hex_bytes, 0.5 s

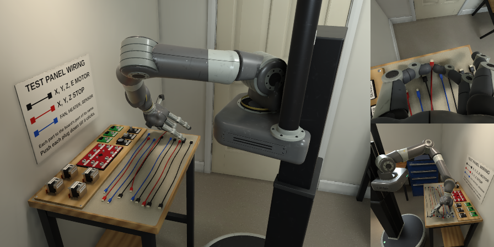R -89 659 1235, 39 81 44, 83 -11 -54, 2, tips 0 -15 158, 30 100 174, 0 11 160, -30 99 174. Base. Camera 694, 0 45 89, 100 1 0

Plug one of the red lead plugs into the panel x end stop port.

90B75479C800800800FEF8008008008007E88048008008008007F17FF800800800
